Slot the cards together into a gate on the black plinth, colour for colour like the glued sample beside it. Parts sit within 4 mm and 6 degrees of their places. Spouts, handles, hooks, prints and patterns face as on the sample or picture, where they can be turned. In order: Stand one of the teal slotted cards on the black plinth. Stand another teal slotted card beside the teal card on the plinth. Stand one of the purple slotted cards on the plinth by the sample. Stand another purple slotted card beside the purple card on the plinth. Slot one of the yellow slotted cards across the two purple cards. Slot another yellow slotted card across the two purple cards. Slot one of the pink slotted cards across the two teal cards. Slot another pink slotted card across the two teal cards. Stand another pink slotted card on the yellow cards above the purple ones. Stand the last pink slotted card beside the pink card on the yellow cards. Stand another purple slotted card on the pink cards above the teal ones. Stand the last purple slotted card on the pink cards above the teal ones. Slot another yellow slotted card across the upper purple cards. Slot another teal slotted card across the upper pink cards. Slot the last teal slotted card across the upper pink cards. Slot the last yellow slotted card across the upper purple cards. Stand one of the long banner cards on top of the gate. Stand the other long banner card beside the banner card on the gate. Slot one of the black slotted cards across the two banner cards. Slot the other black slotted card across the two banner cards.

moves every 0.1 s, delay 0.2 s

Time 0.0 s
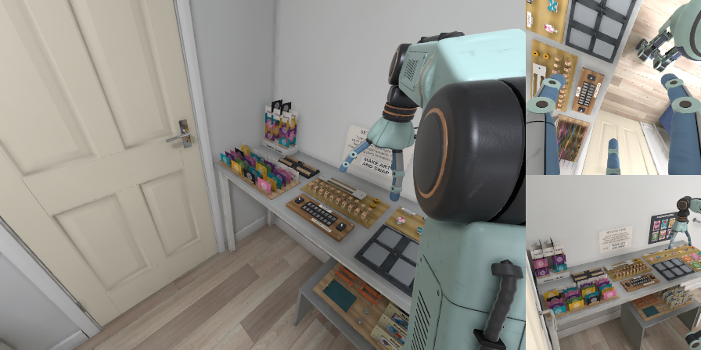C533 R572574366500600500416500446142t500418647i571541647m429541647e542517285

hold
R500498500
R500492500e501493500
R500485500e501484499
R500479500e502479499
R500476500e502480500
R500475500e501480500
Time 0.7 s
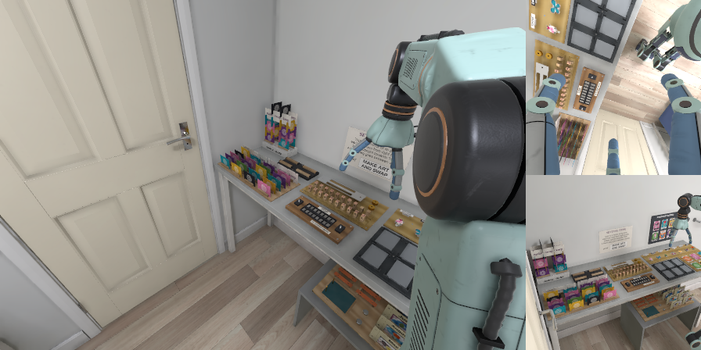C533 R572574367500600500416500445142t500418647i571541647m429541647e542517285

R500476500e501480500
R500479501e501480500
R500481501e501479500
R500480500e500478499
R499478500e500478499
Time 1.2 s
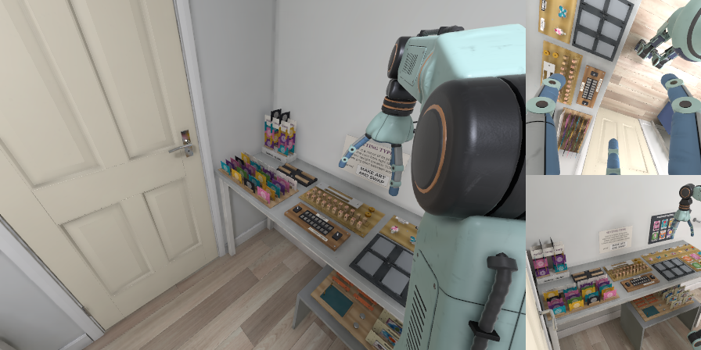C533 R571572368500600500416500445142t500418647i571541647m429541647e542518286

R499479500e500478499
R500481500e500477499
R500486501e500476499
R500493500e500482499
hold
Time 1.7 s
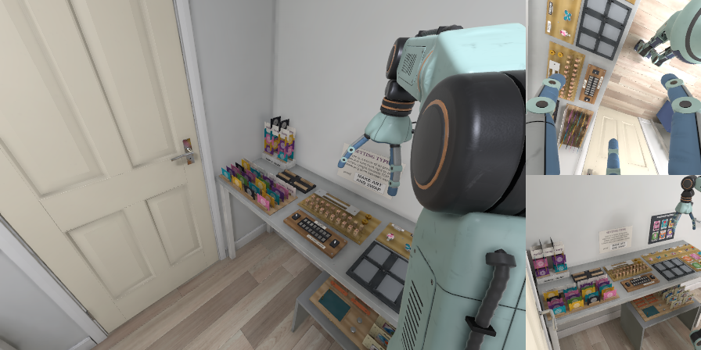C533 R571573368500600500416500446142t500418647i571541647m429541647e542518286

hold
hold
hold
hold
B502500500
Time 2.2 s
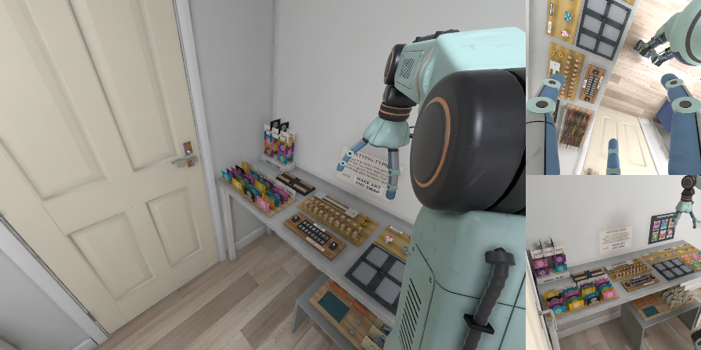C533 R571575368500600500416500446142t500418647i571541647m429541647e542516286

B507500500
B513500500
B521500500
B528500500
B535500500
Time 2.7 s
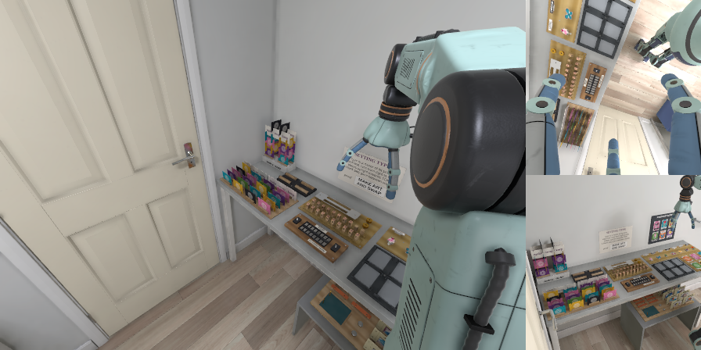C532 R571575368500600500416500445142t500418647i571541647m429541647e542516285

B541500500
B547500500
B552500500
B557500500
B560501500
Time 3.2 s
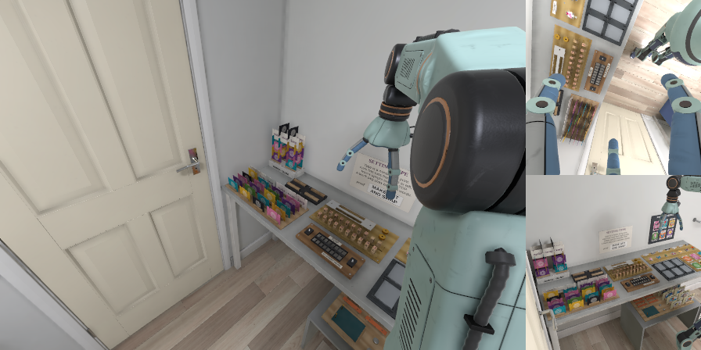C533 R571575368500600500416500446142t500418647i571541647m429541647e542516286

B563501500
B567500501
B569500501
B571500500
B571500500
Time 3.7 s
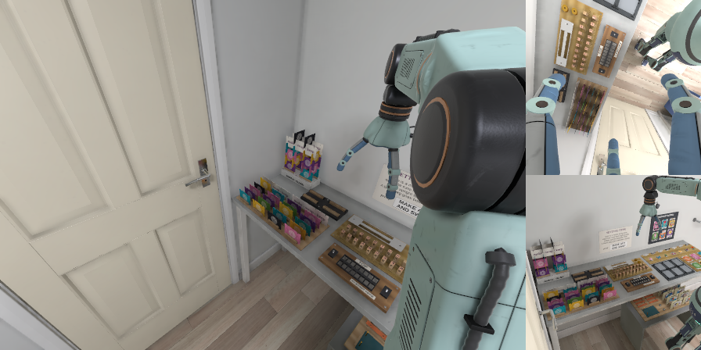C533 R571574368500600500416500446142t500418647i571541647m429541647e544516283

B571500500
B569500500
B569500500
B567500500
B563500500
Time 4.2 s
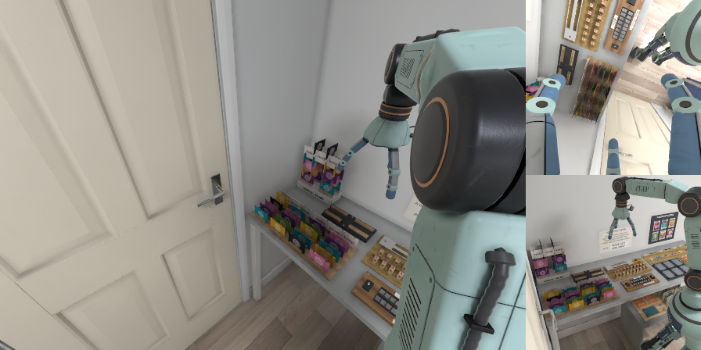C533 R571575368500600500416500446142t500418647i571541647m429541647e544516283

B561501500
B556501500
B551500500
B545500500
B540500500
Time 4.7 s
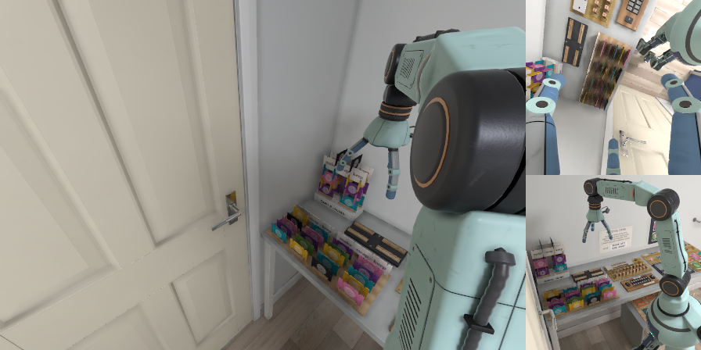C533 R571575368500600500416500446142t500418647i571541647m429541647e543516285

B533500501
B527500501
B520500500
B513500499
hold
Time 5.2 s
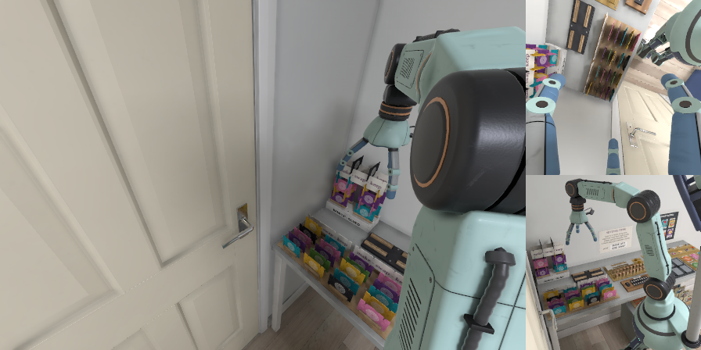C533 R571575368500600500416500446142t500418647i571541647m429541647e543516284

hold
hold
hold
hold
R500506499500501500500t500503500i497498500m503498500
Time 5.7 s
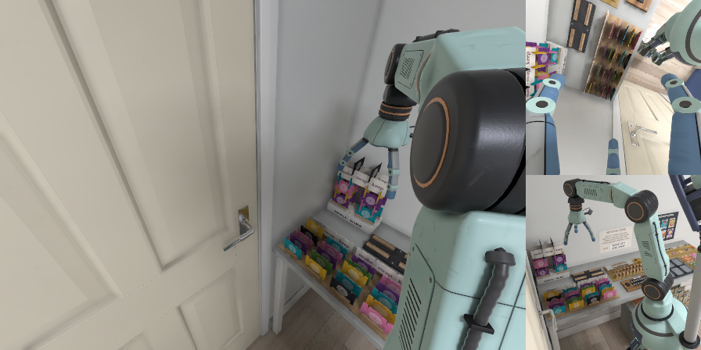C533 R571574368500600500416500445142t500418647i571541647m429541647e542516286

R501513496500503500500t500512500i490494500m510494500
R501517495500507500500i490494500m510494500
R501518495500511500500t500510499i491495499m509495499
R500518495500515500500t500507500i491495500m509495500
R501519495501519500500t500505500i490495500m510495500
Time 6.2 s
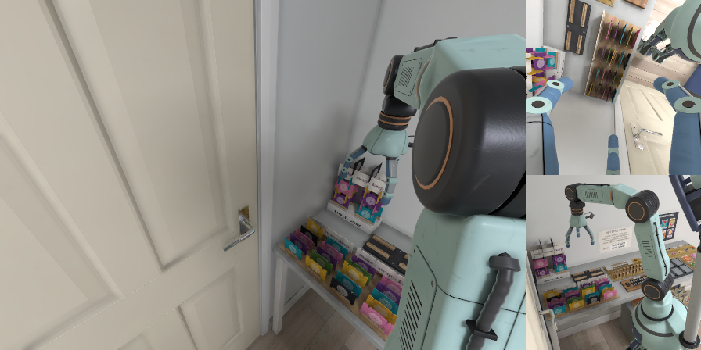C533 R571580367500600500412500452124t500429647i561535647m439535647e542516285

R501519495501520500500t500505500i490494500m510494500
R501518495500521500500t500506500i490494500m510494500
R500517495500521501500t500508500i490494500m510494500
R500517496501521501500t500508500i490494500m510494500
R501518496501521500500t500509500i490494500m510494500
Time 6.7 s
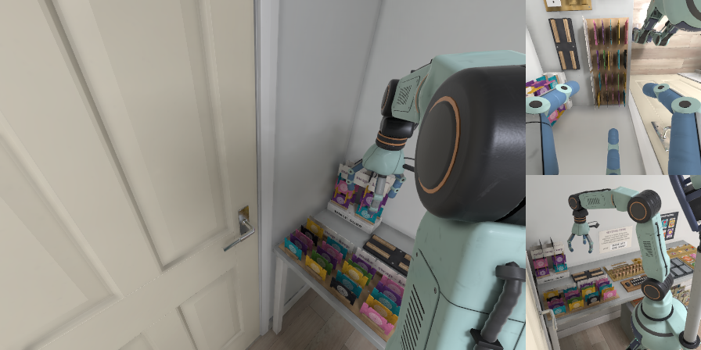C533 R572592363500600501400500491093t500441647i545526647m455526647e541515283

R501518496500520500500t500509500i490494500m510494500
R501518496500521500500t500509500i489494500m511494500
R500518496500521500500t500511500i489494500m511494500
R500518495501521500500t500512500i489494500m511494500
R501518496501521500500t500512500i494496500m506496500
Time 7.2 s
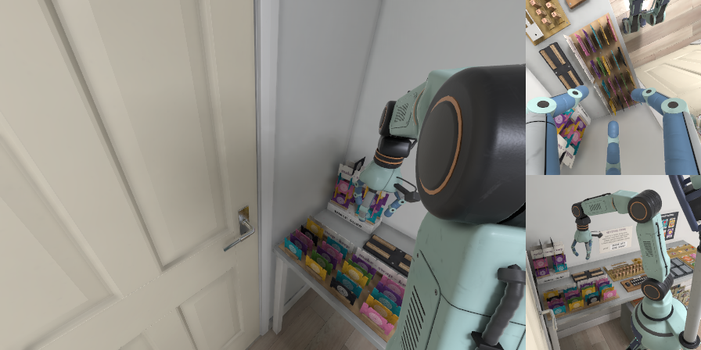C533 R572601362500600502404500527063t500453647i531518647m469518647e541515282

R501518496500521501500t500512500i495497500m505497500
R501518497500520501500t500513500i496498500m504498500
R500518496501521500500t500503499i495497498m505497498
R500517496501521500500t500510496i484491493m516491493
R500517496500521500500t500504499i496498499m504498499
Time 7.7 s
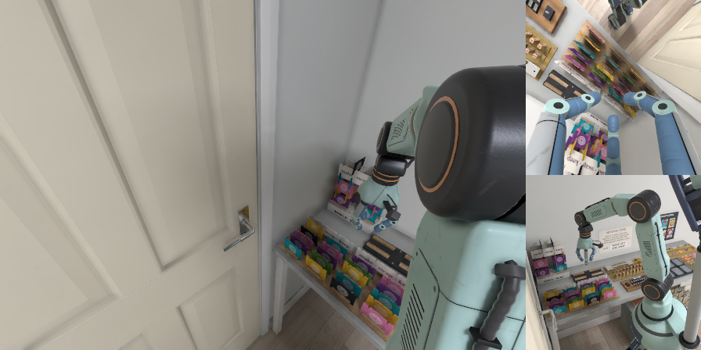C533 R572612359500600503425498566034t500473647i521512647m479512647e541515283

R501518497500521500500t500510497i491495496m509495496
R501519498501521500500t500499502i508504503m492504503
R500519497501521500500m493504503
R500518497500521501500
R501518497500521501500
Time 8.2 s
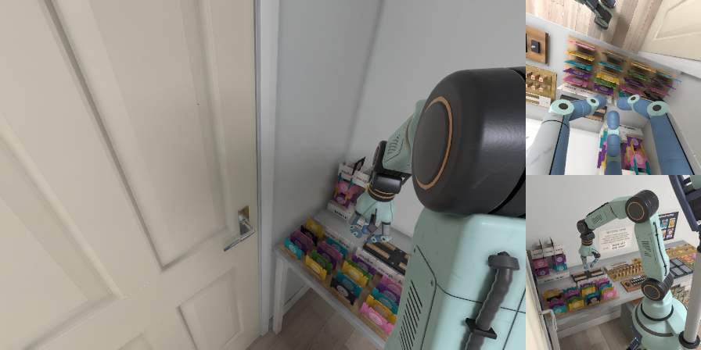C533 R573621358501600504453497588020t500479645i515508644m485508644e542516285

R501518497501520500500i501501501
R500518497501521500500
R500518497500521500500
R500518498500521500500
R500518498501521500500
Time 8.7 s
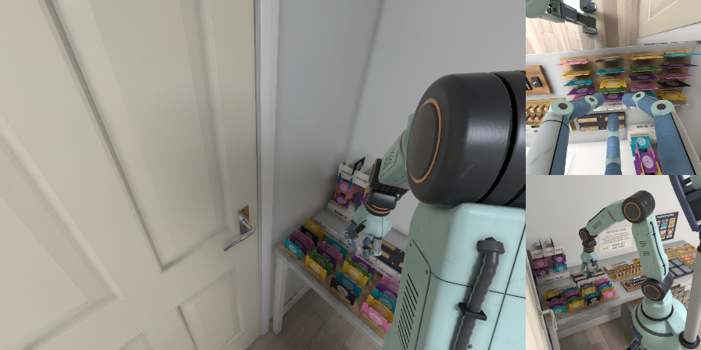C533 R573631356502600504491497600030t500476646i520512647m480511647e543517289

R501518498501521500500
R501518498500521501500
R500518498500520501500
R500518499501520500500
R500518499501521500500
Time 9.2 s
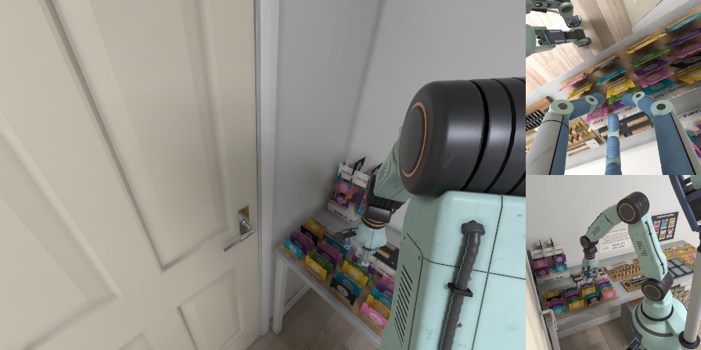C533 R573641355502600503531496595030t500476646i520512647m480511647e545519294

R500518499501521500500
R500519499500520500500
R500519499500517500500
R500520499501514500500
R500519499501510500500
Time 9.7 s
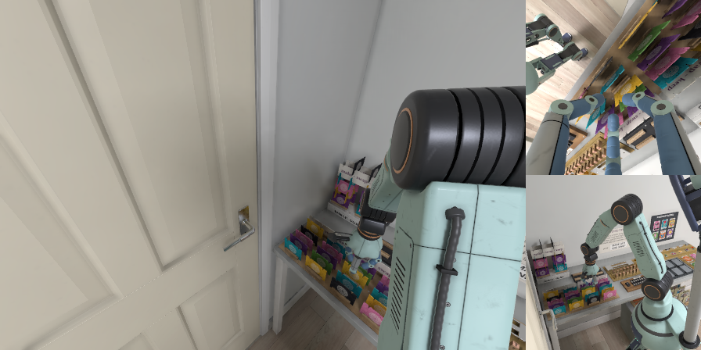C533 R573651355504600503565496576030t500476646i520512647m480511647e547522300

R500519499500507500500
R500517500
R500514500
hold
R500502499
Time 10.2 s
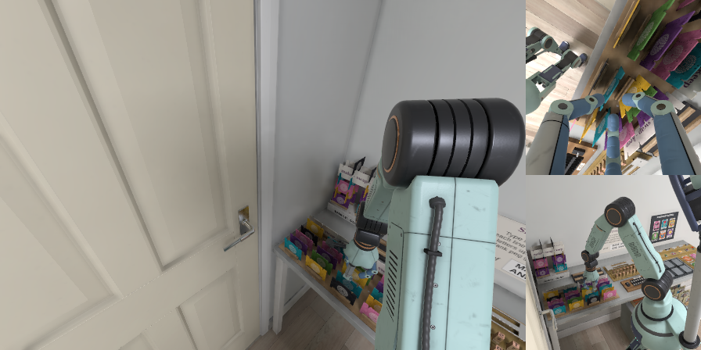C533 R573662354504600502575495566030t500476646i520512647m480511647e549526308

hold
hold
R499505501500500501500t500505500i495497500m504498500
R499511501
R499516501501500501500t500505500i495497500m504497500
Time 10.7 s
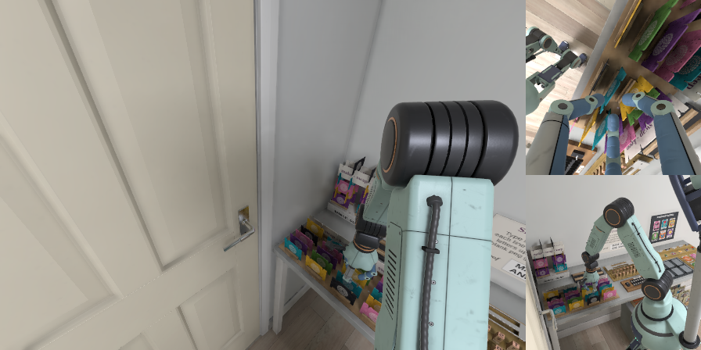C533 R573663354504600503575495566030t500477646i520512647m480511647e549527309

R499516501t500505500i495497500m505497500
R499512500t500505500i495497500
R500508500t500505500i495497500m505498500
R500504500t500505500i495497500m505497500
Rt500505500i495497500m505497500
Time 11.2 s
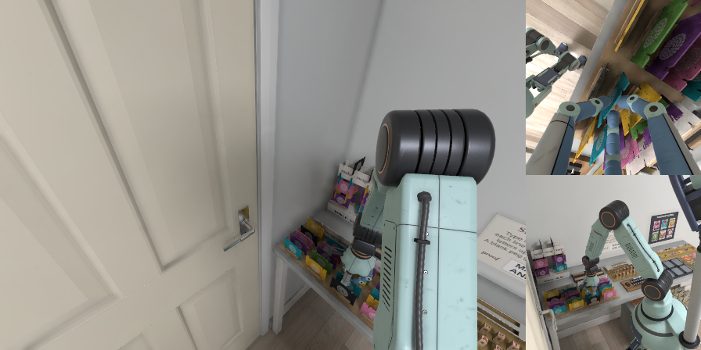C533 R572670354503600503575496566013t500485647i512507647m487508647e551531314

Rt500505500i495497500m505497500
R500499500t500500499i498499499m505497500
R500496500t500501499i497498498m504498499
R500490500t500511494i486491491m512492491
R501479500t500521488i475485481m522486481
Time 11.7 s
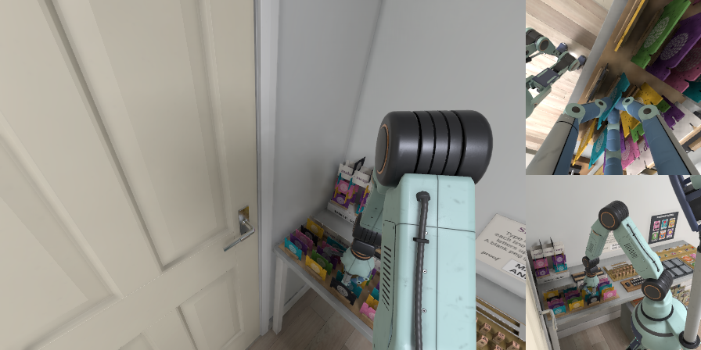C533 R573671354503600504575496566003t500489647i508505647m493505648e551532315

R503469501t500527483i469482472m529483473
R510464503t500525483
R519465507499500500500
R531475510t500524484
R540486513499500501500
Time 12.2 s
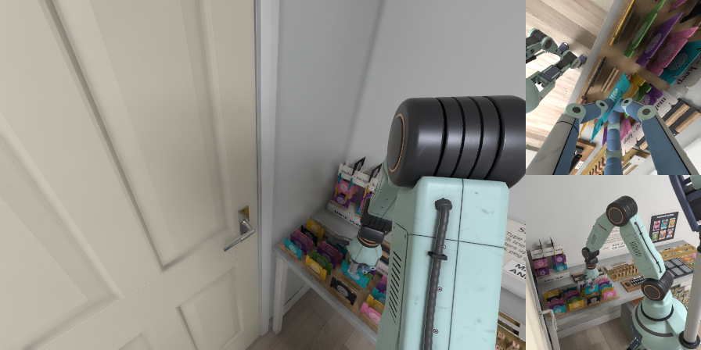C533 R577654356503600504575496566000t500492646i505504646m495504646e550524305

R547496516499500501500
R549503517
R549506516499500500500
R549507516
R549507516
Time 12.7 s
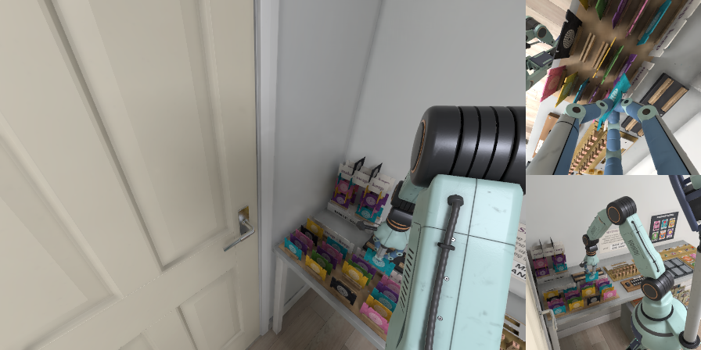C533 R602652364501600501575498567000t500492646i505504646m495504646e562531311

R549507516500500500500
R549507516
R549508516
R548508516500500500500
R546509515
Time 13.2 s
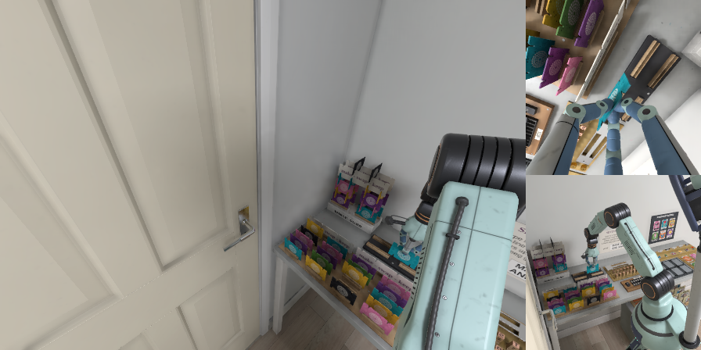C533 R626655372500600501575500567000t500492646i505504646m495504646e576541318

R539510513
R531511510500500499500
R518513506
R506514503
R500510501
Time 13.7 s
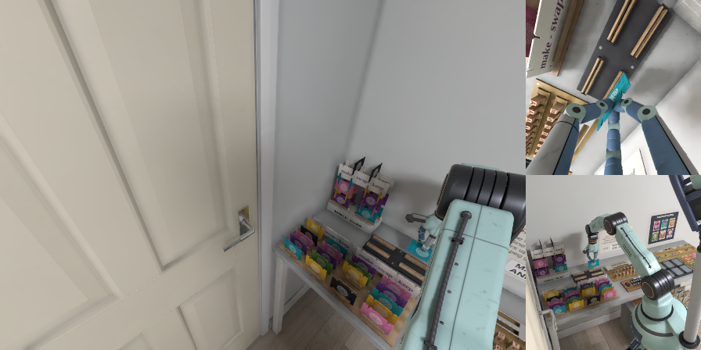C533 R648661378500600500575500566000t500492646i505504646m495504646e592560324

R499507500
hold
R500501500
hold
hold
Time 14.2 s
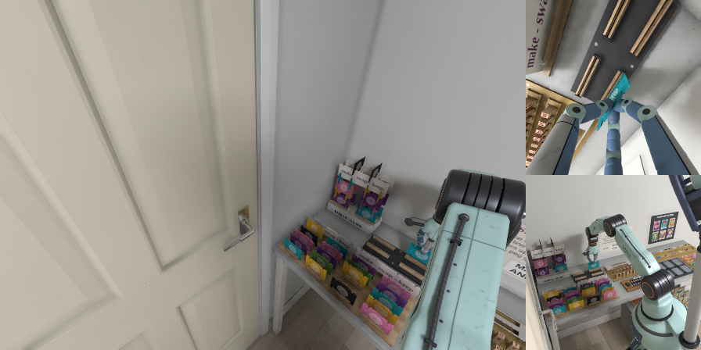C533 R648665379500600500575500567000t500492646i505504646m495504646e593562325

R500500499
R501501498499499501500
R502503497
R502505498
R501505499
R500505500
R499505500501500499500
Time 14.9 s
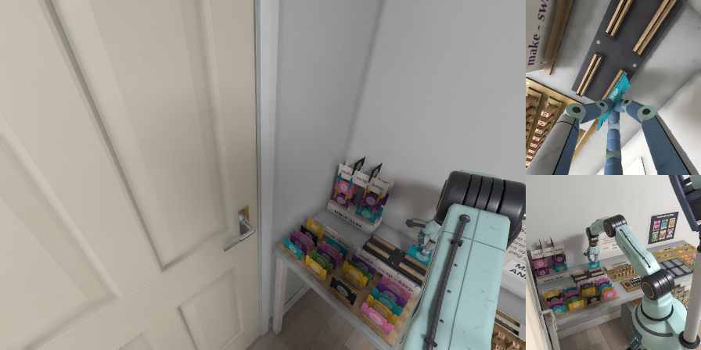C533 R648666378499600499574501567000t500492646i505504646m495504646e593563325

R499505499502500498500
R498505498502500498500
R498505498502500498500
R499504499502500498500
hold
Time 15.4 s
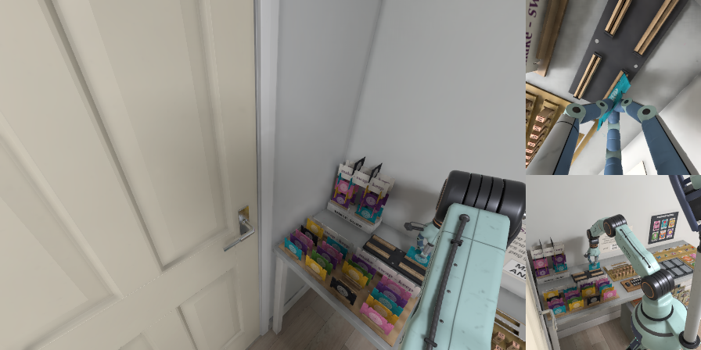C533 R648669377501600501574498567000t500492646i505504646m495504646e593562325

hold
R500501500t500518489i477486481m523486482
R500500500t500506497i491495495m508495495
Rt500499500i501500500m499500500
R500499500t500497500i503501500m497502500
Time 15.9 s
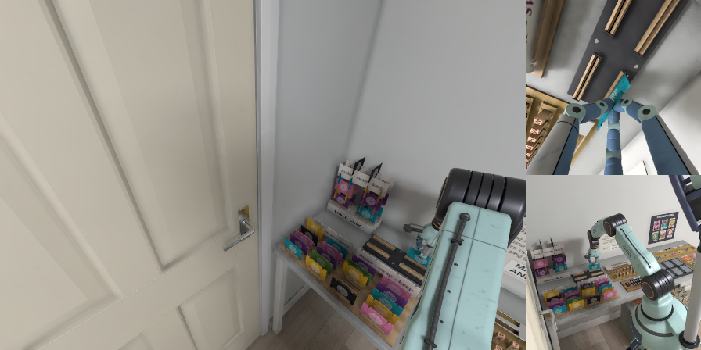C533 R648669377503600503574495567000t500492646i505504646m495504646e592561324

R500497500t500496499i504502499m496502499
R500494500t500486500i513507500m488507500
R500486500t500486500i513507500
R497480500t500492501i510505501m491505501
R485484502
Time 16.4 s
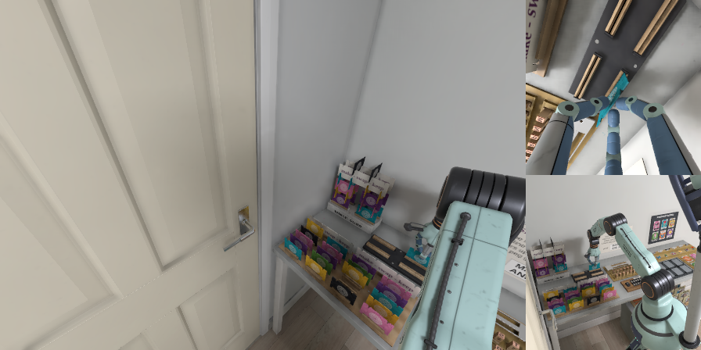C533 R648666377503600503574496567023t500478646i515510646m484510646e591559323

R472491503
R459494505501500501500m499500500
R452495505
R448497505501500502500
R446498505502500502500
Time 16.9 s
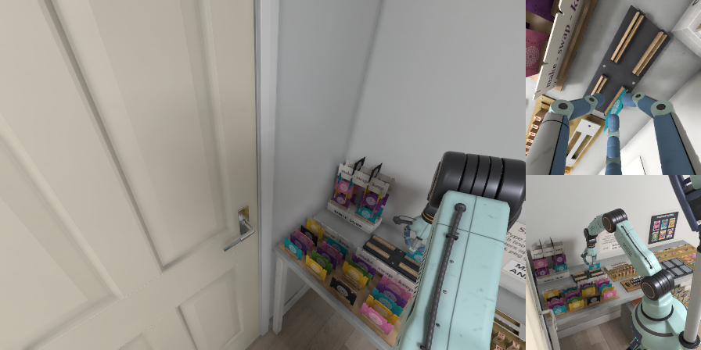C533 R634661379503600504574495567030t500476647i520512647m480512647e584551323

R447498506502500502500
R447498506502500502500
R448499505502500502500
R448500505502500502500
R447500505502500503500
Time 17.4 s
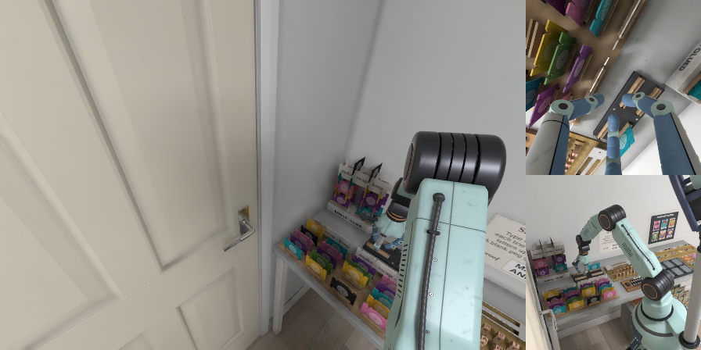C533 R601659382500600508574495567030t500476647i520512647m480512646e565540322

R447499506502500503500
R447499506502500502500
R448500505502500502500
R447501505502500502500
R448500506502500502500
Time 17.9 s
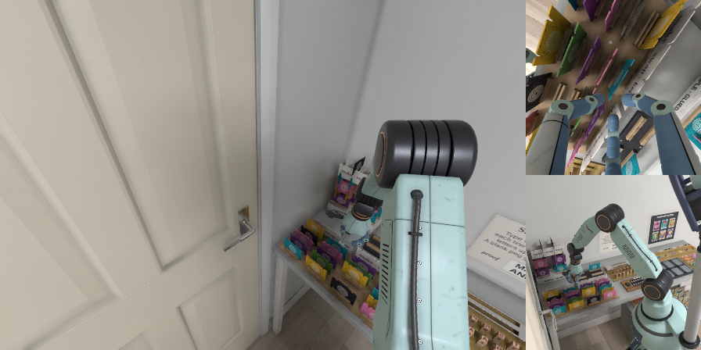C533 R575659385497599512574494567030t500476647i520512647m480512646e554536320

R447501506502499503500
R447501506
R449502505501500502500
R452503505502500502500
R460505504
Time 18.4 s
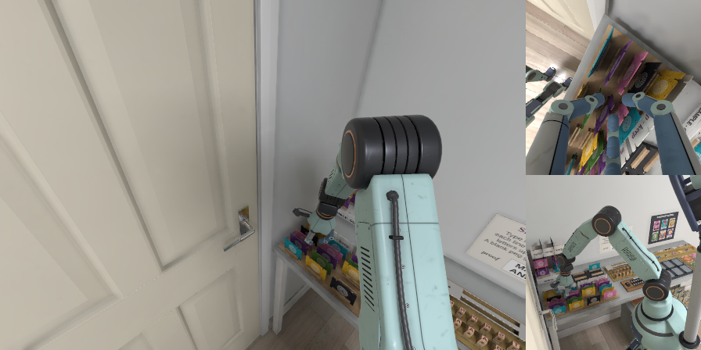C533 R546660389494599515574495567030t500476647i520512647m480512646e542535320

R471507503
R484509502
R496509501
R500506500
hold
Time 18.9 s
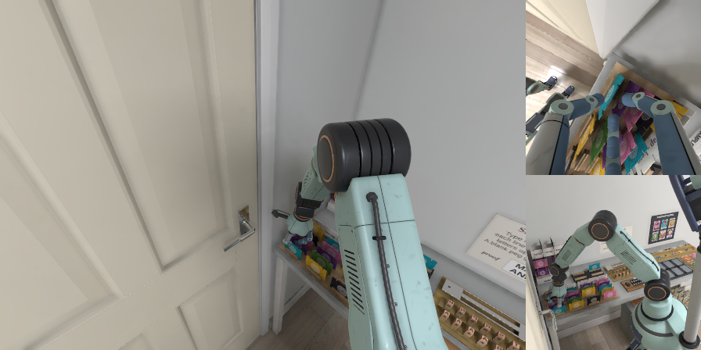C533 R530664390493598516574494567030t500476647i520512647m480512646e534537321

hold
R501504501500500501500t500505500i496497500m504498500
R501509501
R501512501t500505500i496497500m504497500
R500513500500500501500t500505500i495498500m504497500
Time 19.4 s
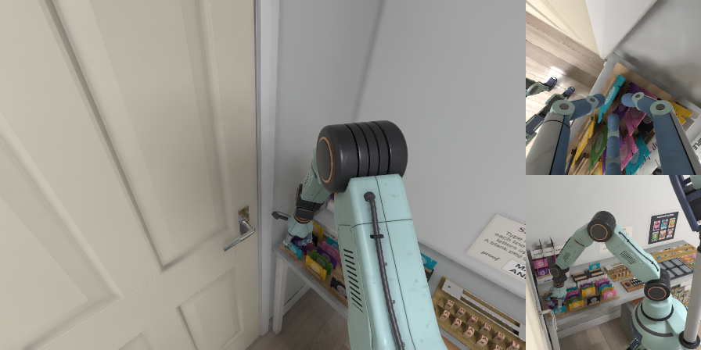C533 R530666391492598516574495567026t500479647i518511647m482511647e534538323

R500511500t500505500i495498500m504497500
R500507500t500505500i495497500m504498500
R500503500t500505500i495497500m505498500
Rt500505500i495497500m505498500
R500500500t500505500i495497500m505497500
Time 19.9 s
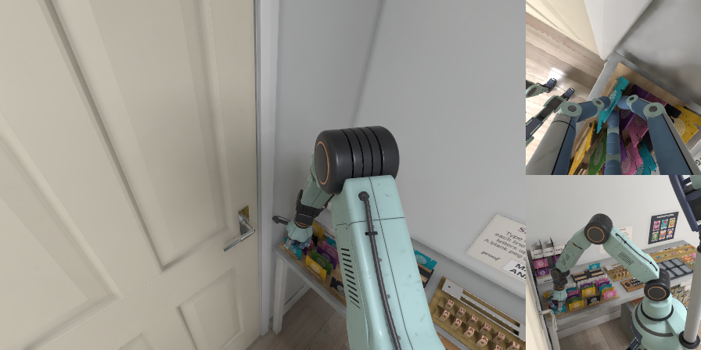C533 R530671391491598516574496567011t500487647i512507647m487507647e534541326

R500499500t500506500i495497500m505497500
R500496500t500500499i500499499m505497499
R500490500t500506497i493495496m506496496
R501479500t500516490i481488486m517489487
R504468499t500525484i471483476m526484478
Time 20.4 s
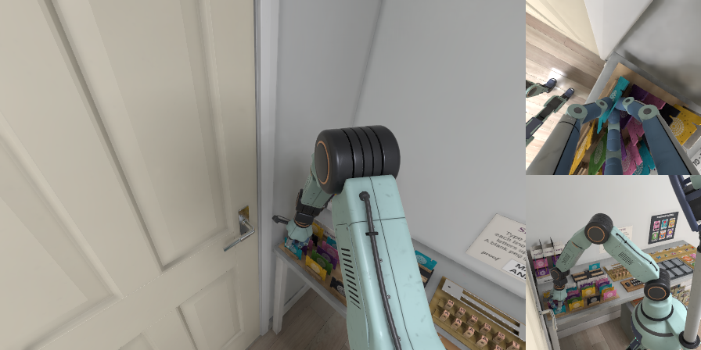C533 R530670391491598516574496567003t500490648i508505648m493505647e534541326

R514463497t500527481i470482472m528482474
R526465495t500526482i471482473
R539474493i471482473m528483474
R548485490499500500500
R552493489
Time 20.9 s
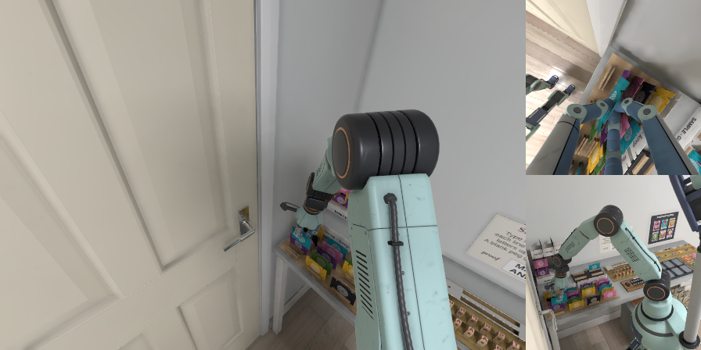C533 R541652389491598517574496567000t500492646i505504646m495504645e539531315

R552499490499500500500
R554502490
R554503490
R553504489499500500500
R553504489
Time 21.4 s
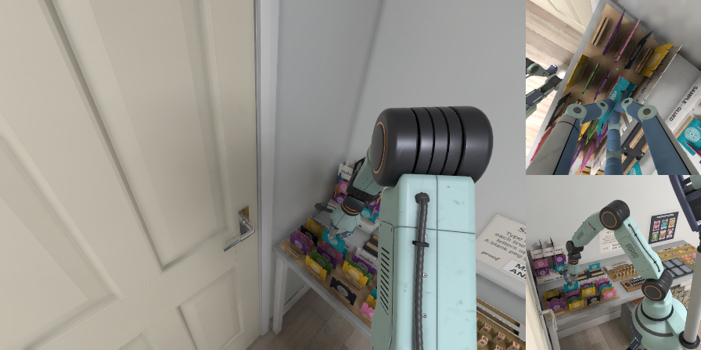C533 R567651383490598515574497567000t500492646i505504646m495504645e549530313

R553504489
R554504490
R553505489499500500500
R553505490
R553505490
